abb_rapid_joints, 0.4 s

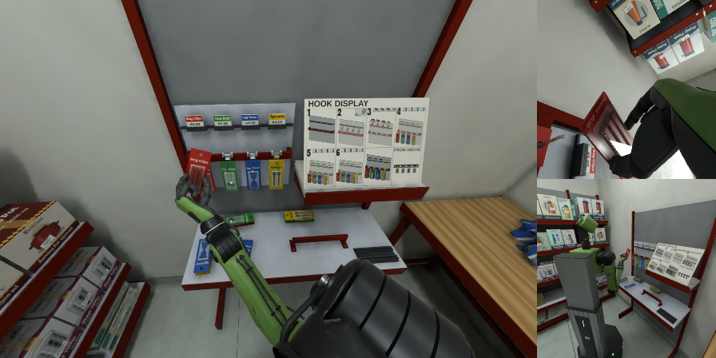R joints 4 -1 117 3 -86, 572 -200 415, 68 -61 41, 47 79 39, 25, tips 15 19 124, 15 73 126, 7 45 62, -10 43 56. Torso joints 762. Base. Head -44 38. Camera 112 -61 750, 56 -55 -62, -70 -71 0
MoveAbsJ [4.0,-0.9,116.9,3.2,-86.2], vmax, fine, tool0;
g_MoveTo 25.4;
Set_thumb [15.3,18.6,124.0];
Set_index [15.5,73.2,125.5];
Set_middle [6.6,44.8,62.3];
Set_ring [-9.9,43.1,55.7];
Set_torso [761.7];
Set_base [0.0,0.0,0.0];
Set_head [-44.4,38.1];

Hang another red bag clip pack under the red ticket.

MoveAbsJ [4.6,-1.0,117.9,1.6,-86.3], vmax, fine, tool0;
g_MoveTo 10.5;
Set_thumb [16.1,28.7,122.2];
Set_index [15.9,62.2,123.5];
Set_middle [6.6,44.8,62.2];
Set_ring [-9.9,43.2,55.8];
Set_torso [743.9];
Set_base [-0.1,0.0,0.0];
Set_head [-44.3,38.1];
